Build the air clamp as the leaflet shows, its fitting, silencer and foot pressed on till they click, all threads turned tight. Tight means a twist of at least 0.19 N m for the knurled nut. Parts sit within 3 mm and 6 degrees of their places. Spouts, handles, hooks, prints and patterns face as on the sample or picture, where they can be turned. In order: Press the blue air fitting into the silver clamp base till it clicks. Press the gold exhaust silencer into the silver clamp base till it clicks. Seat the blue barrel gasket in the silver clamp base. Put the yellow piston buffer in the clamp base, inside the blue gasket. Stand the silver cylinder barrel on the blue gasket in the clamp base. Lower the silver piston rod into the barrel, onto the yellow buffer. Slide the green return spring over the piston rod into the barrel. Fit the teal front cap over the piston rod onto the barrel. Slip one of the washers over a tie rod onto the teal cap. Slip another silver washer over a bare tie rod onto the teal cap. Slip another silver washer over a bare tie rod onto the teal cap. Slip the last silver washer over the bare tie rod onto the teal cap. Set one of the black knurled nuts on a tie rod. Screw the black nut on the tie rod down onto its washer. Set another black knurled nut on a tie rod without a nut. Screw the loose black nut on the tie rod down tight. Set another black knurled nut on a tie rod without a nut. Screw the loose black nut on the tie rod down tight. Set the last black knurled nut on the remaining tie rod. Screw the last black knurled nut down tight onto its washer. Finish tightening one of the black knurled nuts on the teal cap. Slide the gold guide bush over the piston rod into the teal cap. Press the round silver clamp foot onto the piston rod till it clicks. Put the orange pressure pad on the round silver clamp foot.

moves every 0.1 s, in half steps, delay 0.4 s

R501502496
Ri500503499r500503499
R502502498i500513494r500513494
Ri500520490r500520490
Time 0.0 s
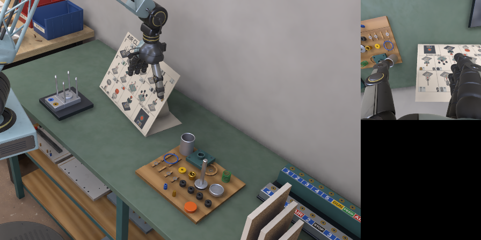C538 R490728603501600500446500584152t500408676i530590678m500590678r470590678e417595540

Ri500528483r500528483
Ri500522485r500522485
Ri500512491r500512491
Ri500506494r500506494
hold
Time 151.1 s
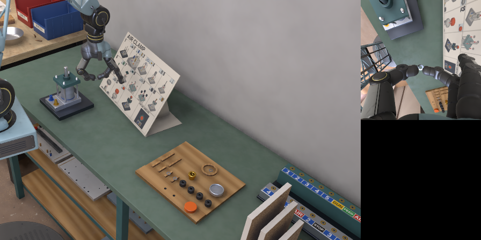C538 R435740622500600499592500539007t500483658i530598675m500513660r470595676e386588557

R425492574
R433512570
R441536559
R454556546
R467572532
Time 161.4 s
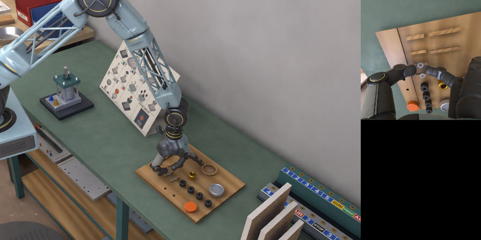C538 R517787542500600500584500555018t500478658i530622659m500519660r470624657e457623543

Rt500504500m500495500
hold
Rt500504500i500503497m500495500
Rt500504500m500496500
R502506498m500496501
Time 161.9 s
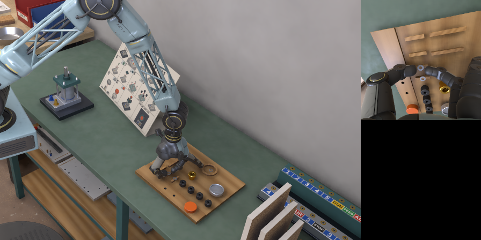C538 R517789542501600500584500555017t500478658i530622660m500518660r470624657e458624542

Rt500500501m500499501
R502502498t500501499i500503497m500496498r500499501
R502496498t500504497i500499500m500492495r500496504
R502478498t500506496i500495504m500489493r500493506
R500452500i500494505m500490494r500492506
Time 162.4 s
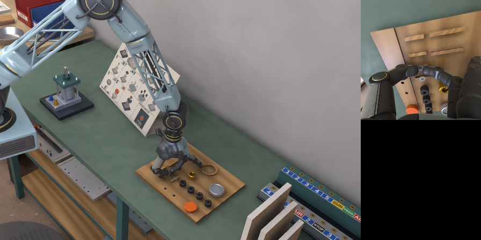C538 R517789542501600500584500555007t500482658i530621661m500513660r470624657e458624543

R494432507t500508496i500495504m500488494r500492506
R484420517500498502500i500496503r500492506
R469422530500496502500r500492505
R454430544500492502500i500497502r500492505
R442444555500490500500r500492505
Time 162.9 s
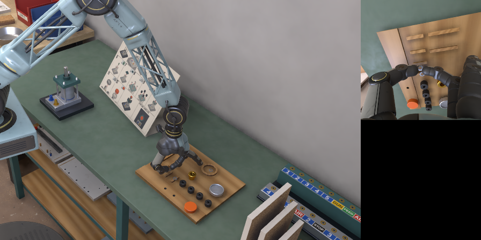C538 R517782542501600500584499555007t500482658i530613667m500513660r470617663e455621543

R433456566500490500500r500492504
R428468571500490502500i500499500r500492504
R425478574500490502500i500499501r500493504
R423486576502488502500i500498501
R421490578502488502500i500496502r500495503e421470545
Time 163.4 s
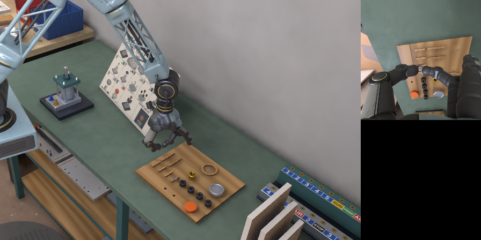C538 R506764553501600500581499559007t500482658i530608670m500513660r470605670e438608546

R419492577500488502500i500498501
R418492579500488502500i500497502
R420492580502488502500i500496502
R421492578502488502500i500497502
R421494578500488502500
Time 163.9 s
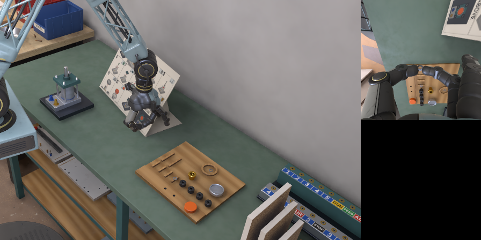C538 R486759573501600500574499567007t500482658i530604672m500513660r470597675e422599552

R418492579500488502500i500499500
R418492579502488500500i500500499
R421492578502488500500
R421492576502488502500i500497501
R421492578500488502500i500495502
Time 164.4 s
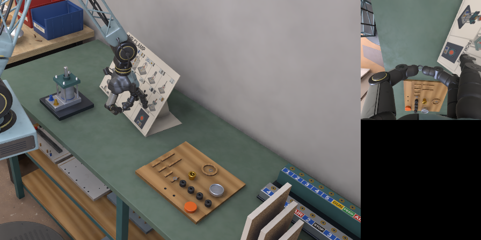C538 R465756593501600499567500574007t500482658i530602674m500513660r470595676e408594558

R420492580500488502500i500494503
R420492580502488502500
R423494576502488502500
R426496573502490500500
R426498571502490500500
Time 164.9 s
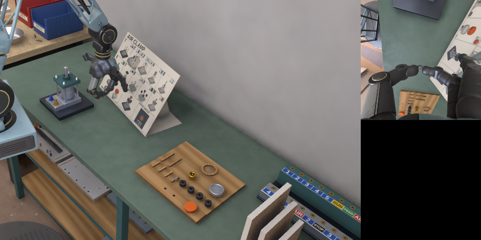C538 R444753614501600499559500581007t500482658i530597675m500513660r470595676e397592561

R429502569502490502500
R436508562502490502500
R446512554502490502500
R461516539
R479522520
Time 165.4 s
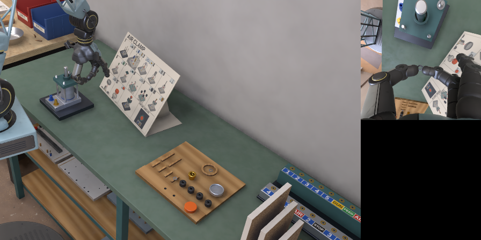C538 R424751633501600500551500586007t500482658i530595676m500513660r470595676e389591566

R494520507500498500500
hold
hold
hold
hold
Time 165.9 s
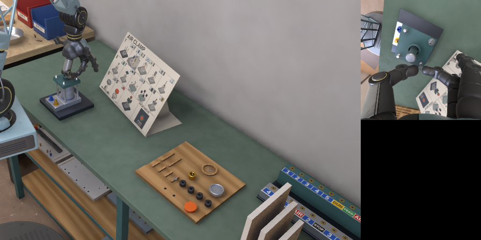C538 R412755644500600500546500589007t500482658i530595676m500513660r470595676e387594573

hold
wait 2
R504504499502500502500
R506506501
hold
hold
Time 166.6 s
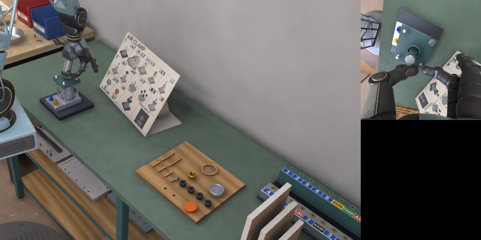C538 R412756644501600500545500589007t500482658i530595676m500513660r470595676e388594574

hold
hold
hold
R502506498
R502510498
R502512498
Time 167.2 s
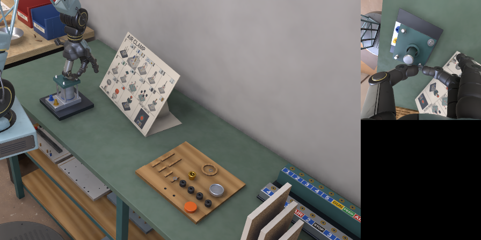C538 R413756645500600500545500589007t500482658i530595676m500513660r470595676e388594575

R503510496
hold
hold
hold
hold
R504508499
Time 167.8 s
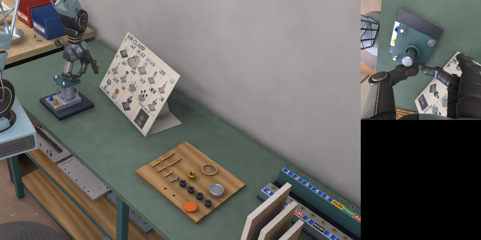C538 R413758645500600500545500589007t500482658i530595676m500513660r470595676e389595576

R502514498
R502514498
hold
hold
hold
Rt500504498m500494497
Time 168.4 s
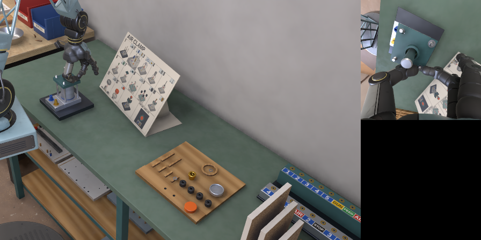C538 R413760645500600500545500589007t500482658i530595676m500513660r470595676e390595577

R505502497t500500501m500499500
Rt500499500m500501500
hold
R502502498t500498500m500503500
Rt500497500
Rt500495500m500504500
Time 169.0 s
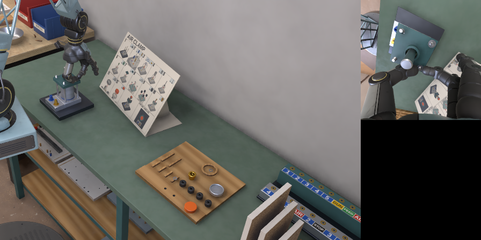C538 R413760645500600500545500589007t500482658i530595676m500513660r470595676e390596577

Rt500494500
Rt500496500
R503500496t500499500
R507490493i500512494m500503500r500512494
R515478487t500501500i500517491m500502500r500517491
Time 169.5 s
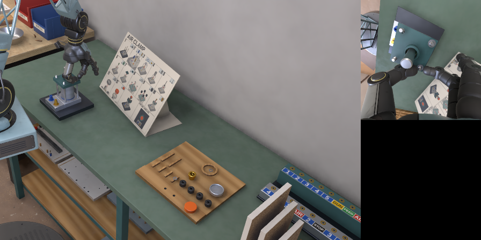C538 R413760645500600500545500589012t500480658i530595676m500515660r470595676e390596577

R536474466t500501500i500517490r500520488
R556480444t500501500i500515489r500516489
R572490429t500501500i500513490r500513490
R579496426i500511491r500509493
R579502422
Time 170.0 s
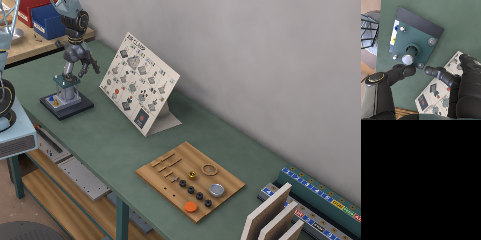C538 R414757644500600500545500589019t500477658i530604672m500519660r470604672e389595575

R582508421r500502498
R582510419i500502499r500501499e517506506
R584510419
R582510421
R584512419
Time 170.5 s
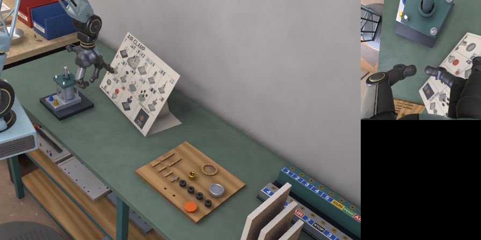C538 R430754628500600501545499589018t500478658i530623658m500519660r470624658e394592565

R584512419
R584512417
R582512419
R582512419
R582512419
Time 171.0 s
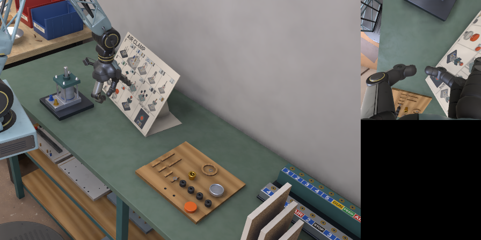C538 R451756608499600501545500589018t500478658i530625657m500519660r470625657e402593560

R584512419
R582512419
R584512421
R584512421
R582514419
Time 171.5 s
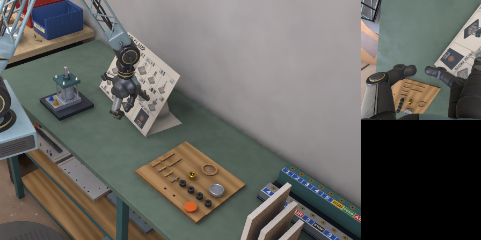C538 R471758587499600501545500589018t500478658i530625657m500519660r470625657e414596554

R582514419
R582514421
R579516424
R577520426
R574526429498500498500
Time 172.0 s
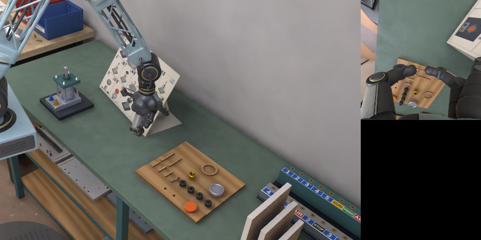C538 R492761567499600501545500589018t500478658i530625657m500519660r470625657e427601547

R569534433
R562544439
R554552448
R540560463
R525562477
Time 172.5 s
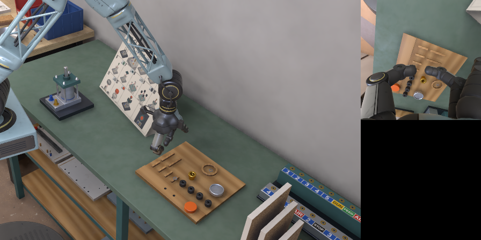C538 R511765548499600500545500589018t500478658i530625657m500519660r470625657e441609539

R512550490
R505534495
R503518496
hold
hold
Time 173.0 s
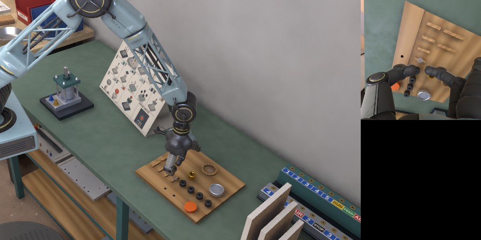C538 R523778536500600500545500589018t500478658i530625657m500519660r470625657e454620533

hold
hold
R502504500
hold
hold
hold
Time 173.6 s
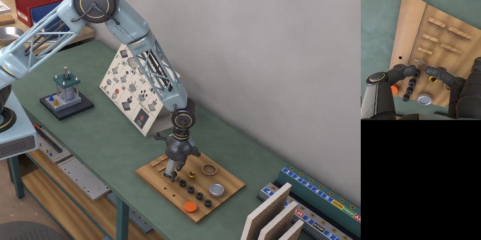C538 R523782536500600500545500589018t500478658i530625657m500519660r470625657e457622533

R500512498
R502524498e493494535
R502534498
R504538501
R502532500
R502524500
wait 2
